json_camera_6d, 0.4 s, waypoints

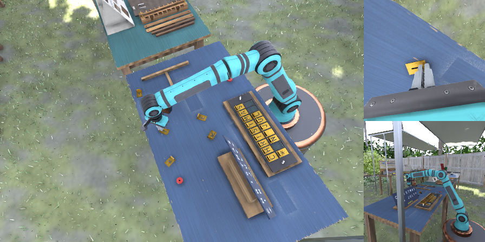R -115 39 1196, 10 49 87, -90 -33 30, 3. Base. Camera 1918, -10 -48 -87
{"arm": {"position": [-0.115, 0.039, 1.196], "rotation": [-0.433, 0.808, -0.401, -0.895, -0.333, 0.295], "gripper": 0.003}, "base": [0.000, 0.000, 0.000]}

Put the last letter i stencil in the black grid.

{"arm": {"position": [-0.086, 0.013, 1.135], "rotation": [-0.400, 0.820, -0.410, -0.911, -0.305, 0.278], "gripper": 0.000}, "base": [0.000, 0.000, 0.000]}
